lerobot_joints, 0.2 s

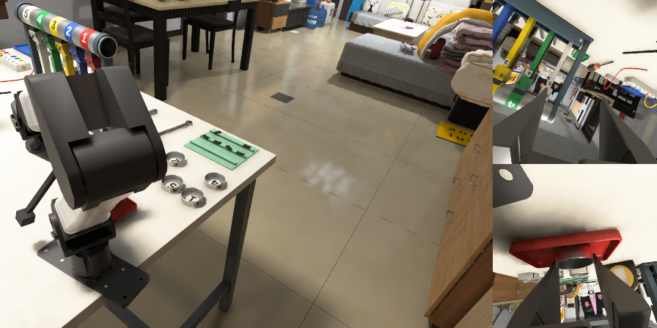R joints 66 -39 155 50 127 64, 181 -199 26, 63 -5 -78, 5 100 -3, 49. L joints -27 -62 141 44 60 1, 258 305 176, 87 -11 -47, -2 96 -28, 75. Camera -192 -645 511, 77 29 -56, 43 -89 14
{"right_j1.pos": 66.5, "right_j2.pos": -38.9, "right_j3.pos": 154.7, "right_j4.pos": 49.6, "right_j5.pos": 126.7, "right_j6.pos": 64.2, "right_grip.pos": 66, "left_j1.pos": -27.1, "left_j2.pos": -62.0, "left_j3.pos": 141.4, "left_j4.pos": 43.6, "left_j5.pos": 60.0, "left_j6.pos": 0.6, "left_grip.pos": 100}

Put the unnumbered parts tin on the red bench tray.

{"right_j1.pos": 66.7, "right_j2.pos": -38.6, "right_j3.pos": 156.0, "right_j4.pos": 48.0, "right_j5.pos": 126.8, "right_j6.pos": 64.5, "right_grip.pos": 86, "left_j1.pos": -27.1, "left_j2.pos": -62.0, "left_j3.pos": 141.4, "left_j4.pos": 43.6, "left_j5.pos": 60.0, "left_j6.pos": 0.6, "left_grip.pos": 100}
